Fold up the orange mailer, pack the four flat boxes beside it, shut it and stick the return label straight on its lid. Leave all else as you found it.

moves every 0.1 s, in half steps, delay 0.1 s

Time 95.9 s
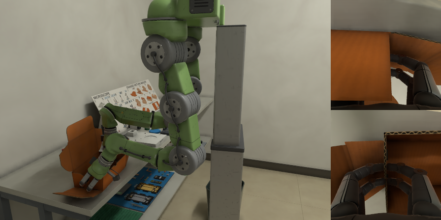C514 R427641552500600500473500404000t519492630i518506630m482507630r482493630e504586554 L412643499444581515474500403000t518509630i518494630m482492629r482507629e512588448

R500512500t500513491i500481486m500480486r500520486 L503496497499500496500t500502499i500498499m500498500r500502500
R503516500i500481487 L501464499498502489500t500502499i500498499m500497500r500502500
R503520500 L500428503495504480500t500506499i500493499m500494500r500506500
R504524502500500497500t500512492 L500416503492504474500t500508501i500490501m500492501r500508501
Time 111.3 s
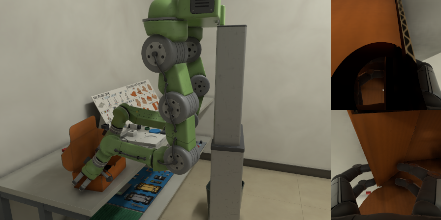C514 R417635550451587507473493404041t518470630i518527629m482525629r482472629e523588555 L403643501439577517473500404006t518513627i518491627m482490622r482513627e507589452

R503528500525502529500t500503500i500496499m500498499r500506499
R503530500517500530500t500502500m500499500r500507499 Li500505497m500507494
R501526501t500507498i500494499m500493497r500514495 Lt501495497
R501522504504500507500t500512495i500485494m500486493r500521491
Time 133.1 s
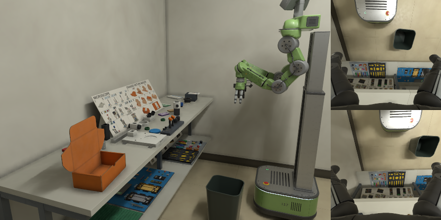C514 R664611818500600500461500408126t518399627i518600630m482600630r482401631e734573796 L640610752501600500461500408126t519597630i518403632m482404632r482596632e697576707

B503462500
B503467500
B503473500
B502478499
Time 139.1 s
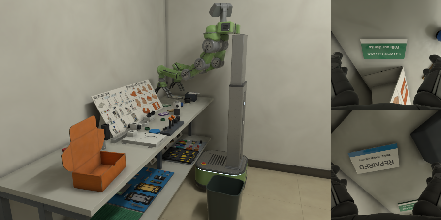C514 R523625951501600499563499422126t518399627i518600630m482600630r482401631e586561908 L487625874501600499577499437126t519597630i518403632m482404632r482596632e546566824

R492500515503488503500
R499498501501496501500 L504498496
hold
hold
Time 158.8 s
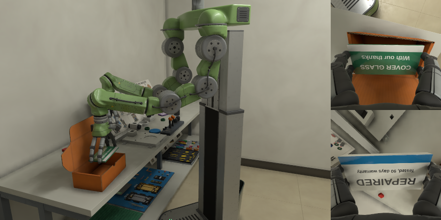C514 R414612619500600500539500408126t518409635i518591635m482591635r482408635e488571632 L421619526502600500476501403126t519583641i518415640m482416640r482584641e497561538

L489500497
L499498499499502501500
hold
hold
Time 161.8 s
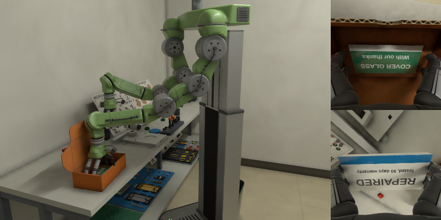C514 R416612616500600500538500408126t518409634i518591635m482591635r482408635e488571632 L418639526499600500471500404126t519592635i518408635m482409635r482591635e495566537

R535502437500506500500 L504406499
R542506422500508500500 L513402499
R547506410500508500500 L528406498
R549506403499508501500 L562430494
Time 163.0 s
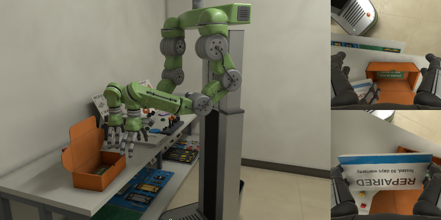C514 R432618552501600501486502401126t518409634i518591635m482591635r482408635e483575609 L467610521498600500471500404126t519592635i518408635m482408635r482592635e538567543

R461504397496524501500t500509505i500483509m500485508r500524512 L524500499
R451504401496516501500
R449504408496514501500
R457500428497512503500
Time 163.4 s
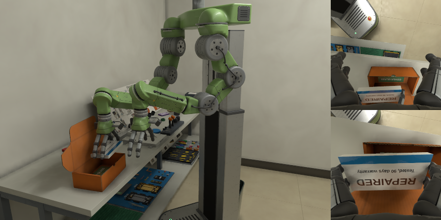C514 R423620533501600501475501403126t518409635i518592635m482592635r482408635e472565592 L468611521499600500471500404126t519592635i518408635m482408635r482592635e540566543

R472498452497508503500
R484496474 L504498504
R492496488497502500500
Rt500507504i500481510m500483509r500523511
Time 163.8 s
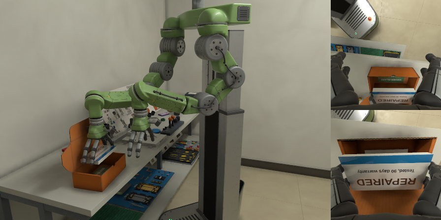C514 R419620525501600501471501404126t518410635i518592635m482592635r482408635e467558586 L468610521500600500471500404126t519592635i518408635m482408635r482592635e540566543

hold
R499496501499500501500
hold
R500502503e499512499
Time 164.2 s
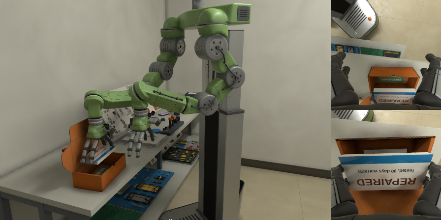C514 R419620525500600500471500404126t518409635i518592635m482592635r482408635e467558586 L468611521500600500471500404126t519592635i518408635m482408635r482592635e540566543

R498526504
R498552504
R498564504499500501500
R500566503
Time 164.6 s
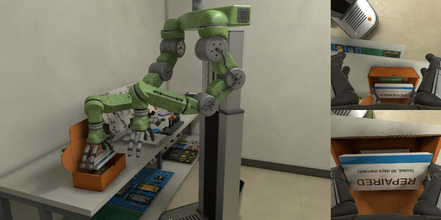C514 R418632526500600500471500404126t518409635i518592635m482592635r482408635e467560586 L468611521500600500471500404126t519592635i518408635m482408635r482592635e540567543

R500562503
R500556503
R501544504
R503530503t500506503i500486508m500487507r500516509
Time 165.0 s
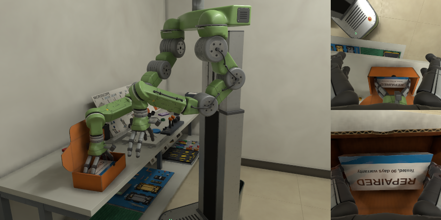C514 R418643526500600500471500404126t518409635i518592635m482592635r482408635e465558584 L468611521500600500471500404126t519592635i518408635m482408635r482592635e540567543

R501514501t500502501i500495503m500496503r500505503
Rt500499500i500501500m500501500r500500499
R501500504t500499499i500502499m500502499r500500499
Rt500498498i500502499m500502499r500499499
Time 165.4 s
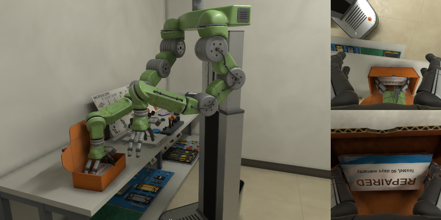C514 R418644526499600500471499404126t518407634i518595634m482594634r482407634e464556583 L468611521500600500471500404126t519592635i518408635m482408635r482592635e540567543

Rt500498498i500502499m500502499r500497499
Rt500497497i500503498m500503498r500496497
Rt500498499m500502499r500496498
Rt500498499i500501499r500496498
Rr500497498
Rt500499499
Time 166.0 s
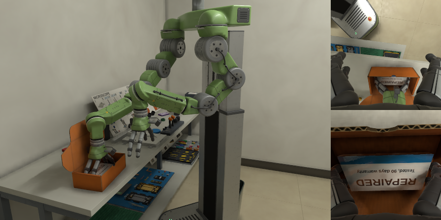C514 R418644526499600500471499404126t518403631i518597632m482598632r482402631e464556583 L468611521500600500471500404126t519592635i518408635m482408635r482592635e540567543

hold
Rm500500499
Ri500501500
hold
hold
R501496504m500502499
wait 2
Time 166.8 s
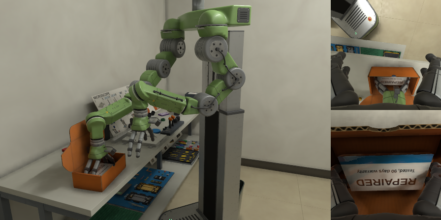C514 R418644526499600500471499404126t518403630i518598632m482597632r482402631e464557583 L468611521500600500471500404126t519592635i518408635m482408635r482592635e540567543

Rt500499500
hold
R506482503 L502500484500488500500t500495504i500505504m500505504r500495504
R510454502 L504500455500470500500t500490508i500511508m500511508r500489508
R516428499 L505498424500450500500t500489508i500513509m500512508r500489508
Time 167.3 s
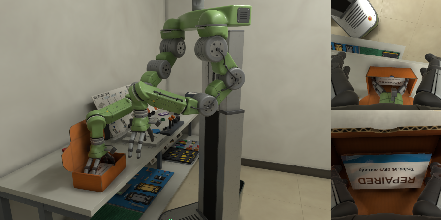C514 R419638526499600499471499404126t518402630i518598632m482598631r482402632e466560585 L468611514500600501485501401126t519585640i518414640m482414640r482585640e539567542

R520410498r500499500 L506498401499436499500t500489507i500513508m500514508r500488507
R524402505501498499500 L506500393499430499500t500489505i500513505m500513505r500488505
R528406521501494499500 L506498395497432500500t500491503i500513503m500512504r500488504
R532424549501486499500 L505498421497448500500t500493502i500511502m500509502
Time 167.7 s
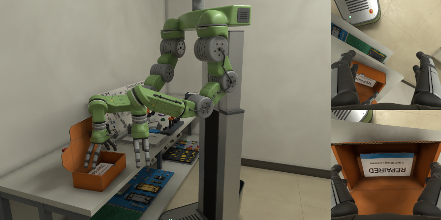C514 R423621527499600499473499404126t518402630i518598632m482598631r482401631e471564589 L469611494500600501529501404126t519573646i518429646m482428646r482573646e531568535

R537452583501474499500 L504498463497474500500i500511501m500511501r500490501
R540474607501464499500 Lt500496500i500512500m500512500r500487500
R541484617501462499500 Lt500494500i500511500m500511500r500488500
R540490619504464499500 Lt500490500i500511500m500511500r500488500
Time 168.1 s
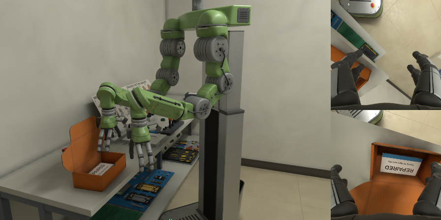C514 R431613547499600498496498400126t518402630i518598632m482598631r482401631e480574604 L470611490500600500540500408108t519567647i518443647m482442647r482559647e530568533

R539492614504464499500 Lt500490500i500511500m500512500r500488500
R539492614504462499500 Lt500491500i500511500m500512500r500488500
R539492614503462497500 Lt500492500i500511500m500511500r500488500
R539492609503466497500 Lt500491500i500504500m500505500r500495500
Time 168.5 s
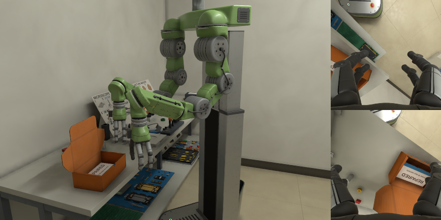C514 R439611571499600499522499403126t518402630i518598632m482598631r482401631e492576621 L470611490500600500540500408083t519555647i518455647m482455647r482545647e530569533

R535492602504468499500 Lt500491500i500505500m500505500r500495500
R524494576503476500500 Lt500490500
R513498540501488499500 Lt500501500i500502500m500502500r500498500
R505502514 Lt500498499i500508499m500508499r500491499
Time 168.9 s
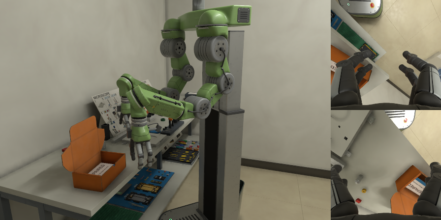C514 R445610587500600499538499408126t518402630i518598632m482598631r482401631e501575631 L470611490500600500540500408070t519546647i518460647m482459647r482541647e530569533

R501502504503498500500 Li500501500m500501500r500499500
Lt500496500i500499500
Re507458507 Lt500499500i500498500m500499500r500502500
Lt500496500i500498500m500498500r500502500
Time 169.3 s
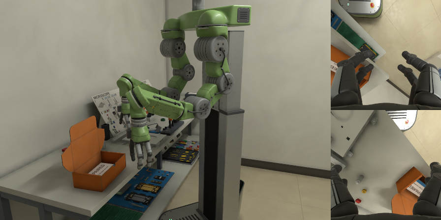C514 R445610587500600500539500408126t518402630i518598632m482598631r482401631e502574631 L469611490500600500540500408066t519543647i518461647m482461647r482539646e530569533

hold
L501498501
L500498503
hold
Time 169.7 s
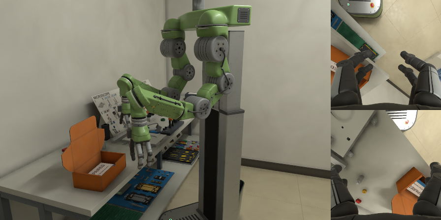C514 R445610587500600500539500408126t518402630i518598632m482598631r482401631e502574631 L469611490500600500539500408064t519540646i518460647m482460647r482540646e530569533

R503500500
Re507460507
R501500501
hold
B497503498
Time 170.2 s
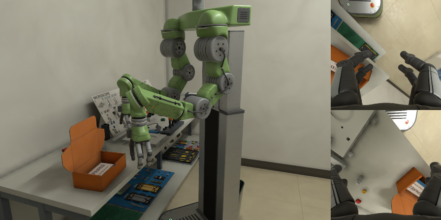C514 R445611587500600500539500408126t518402630i518598632m482598631r482401631e502575631 L469611490500600500540500408064t519540646i518460647m482460647r482540646e530568533

B492507494
B487513489
R507496499500500500500 B481519485
B476524481
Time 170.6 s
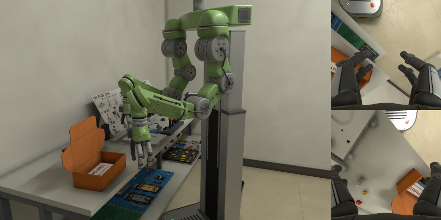C514 R449611587500600500537500407126t518402630i518598632m482598631r482401631e509574630 L471611490501600499537499407064t519540646i518460647m482460647r482540646e535568531

B471529477
B467533474
B462538471
B459541468
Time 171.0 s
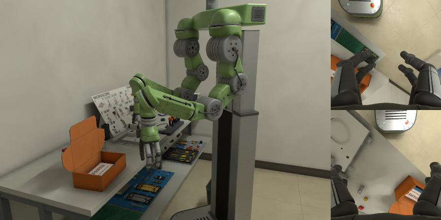C514 R466611587500600500530500405126t518402630i518598632m482598631r482401631e530574625 L481611488500600500531499405064t519540646i518460647m482460647r482540646e548568525

B456545464
B454547462
B452550461
B451551460
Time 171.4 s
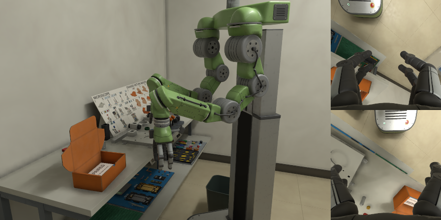C514 R490611585500600500520500402126t518402630i518598632m482598631r482401631e558574615 L495611485500600499520499402064t519540646i518460647m482460647r482540646e565568514

B450552459
B449552459
B449552460
B450551460
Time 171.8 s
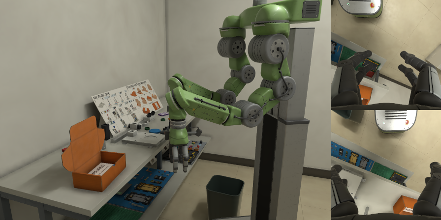C514 R517611578500600500508500400126t518402630i518598632m482598631r482401631e588574601 L510611479500600500509500400064t519540646i518460647m482460647r482540646e583568499

B452550461
B454547462
B456544465
B459542467
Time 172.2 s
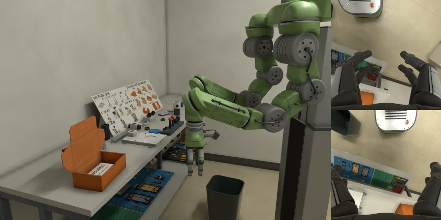C514 R541610570500600500497500400126t518402630i518598632m482598631r482401631e614574584 L523611472500600500497500400064t519540646i518460647m482460647r482540646e597568484

B463538470
B467534473
B471529477
B476524481
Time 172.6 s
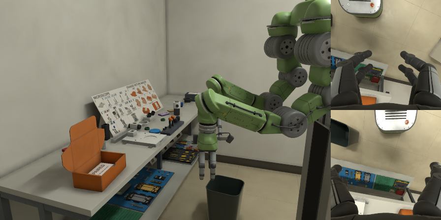C514 R559610561500600500488500401126t518402630i518598632m482598631r482401631e632574571 L532611465500600500488500401064t519540646i518460647m482460647r482540646e607568472

B481518485
B486513489
B492508494
hold
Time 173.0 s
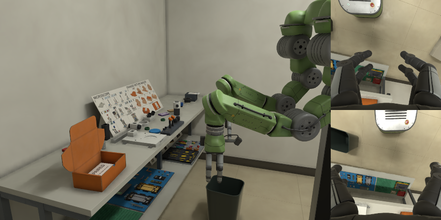C514 R567610557500600500484500401126t518402630i518598632m482598631r482401631e639575564 L537611462500600500484500401064t519540646i518460647m482460647r482540646e611568467

B499498500
B498493500
B497489500
B496485500
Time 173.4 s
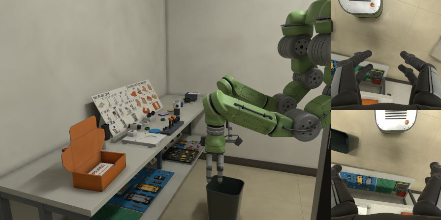C514 R568611558501600500484500401126t518402630i518598632m482598631r482401631e640574567 L537611463500600500484500401064t519540646i518460647m482460647r482540646e612568469

B495482499
B494478499
B493474500
B492470500
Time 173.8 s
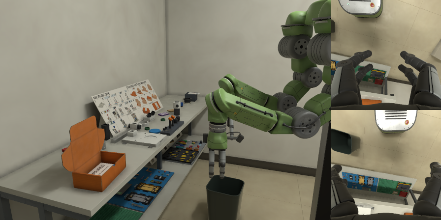C514 R572610566500600500484500401126t518402630i518598632m482598631r482401631e644574575 L541611471500600500484500401064t519540646i518460647m482460647r482540646e616568477

B492467499
B491463499
B489460500
B488457500
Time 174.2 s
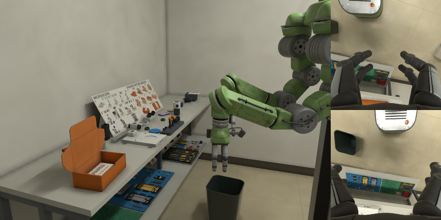C514 R579611582500600500484500401126t518402630i518598632m482598631r482401631e651574590 L548611488500600500484500401064t519540646i518460647m482460647r482540646e622568492

B488454499
B487450499
B486448499
B485445499
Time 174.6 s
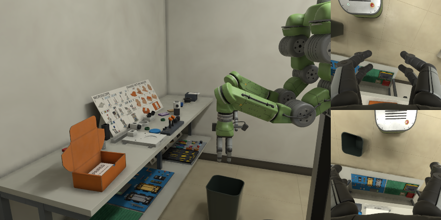C514 R588611602500600500483500401126t518402630i518598632m482598631r482401631e660574609 L557611507500600500484500401064t519540646i518460647m482460647r482540646e631568512

B485442499
B484439499
B483437499
B483435499
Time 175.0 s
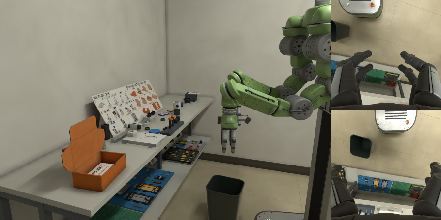C514 R597611623500600500483500401126t518402630i518598632m482598631r482401631e671574634 L566611529500600500483500401064t519540646i518460647m482460647r482540646e642568536

B482433499
B482433499
B482431499
B482429499
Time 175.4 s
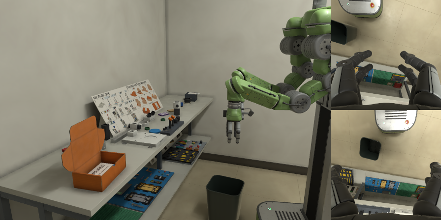C514 R610611651500600500483500402126t518402630i518598632m482598631r482401631e684574661 L578611556500600500483500401064t519540646i518460647m482460647r482540646e654568563

B481427499
B480427499
B480427499
B480426499
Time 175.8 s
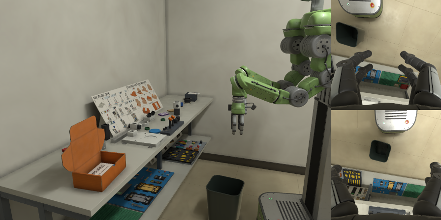C514 R625611684500600500482500402126t518402630i518598632m482598631r482401631e697574690 L593611589500600500483500401064t519540646i518460647m482460647r482540646e668568593

B481426499
B481426498
B481427498
B480426499
